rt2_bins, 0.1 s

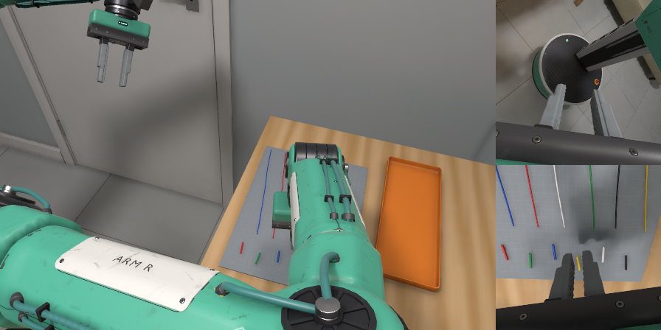R 359 -574 854, 0 -1 -100, 24 -97 1, 11. L 499 -134 1026, -69 -7 -72, -54 72 44, 32. Camera -70 -609 1506, 65 21 -73, 32 -95 1

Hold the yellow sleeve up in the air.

0 125 128 123 128 128 128 228 128 128 128 128 128 128 181
